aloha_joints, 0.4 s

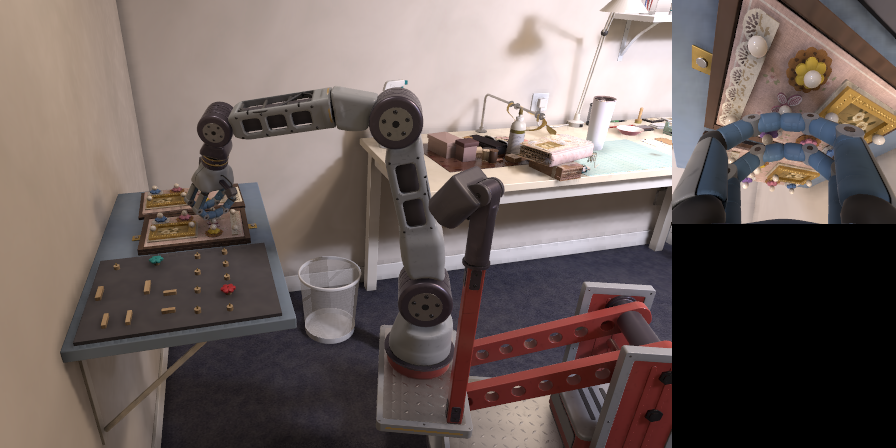R joints 1 7 93 -13 65 -47, 814 -60 861, 26 -21 -94, 64 76 1, 0, tips 19 -8 131, 18 3 130, -18 5 131, -18 -6 130. Torso joints 28. Base. Camera 387 1019 1382, 9 -89 -44, -99 -11 0
[0.016, 0.118, 1.630, -0.227, 1.134, -0.815, 0.00, 0.019, -0.008, 0.131, 0.018, 0.003, 0.130, -0.018, 0.005, 0.131, -0.018, -0.006, 0.130, 0.028, 0.000, 0.000, 0.000]

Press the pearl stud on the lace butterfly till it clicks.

[0.017, 0.125, 1.674, -0.235, 1.081, -0.803, 0.00, 0.019, -0.006, 0.129, 0.018, -0.001, 0.127, -0.018, 0.000, 0.128, -0.018, -0.001, 0.127, 0.028, 0.000, 0.000, 0.000]
